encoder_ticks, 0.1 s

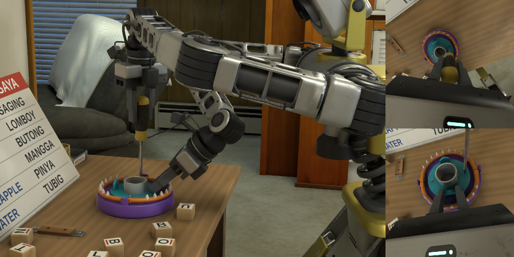R joints 97 6 -114 116 -133 94 128, 427 -11 52, 72 -15 -68, -20 -98 0, 26. L joints 103 -1 -85 67 99 -97 -163, 467 -64 196, 3 -3 -100, -79 -62 -1, 31. Torso joints 310. Base. Camera 366 1322 522, -1 -97 -25, -100 1 1
3147,2117,756,3368,533,3123,3506,26,3222,2041,1081,2807,3178,942,189,31,310,0,0,2048

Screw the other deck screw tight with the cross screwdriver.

3147,2118,757,3368,534,3122,3506,16,3232,2038,1074,2800,3188,940,327,22,309,0,0,2048
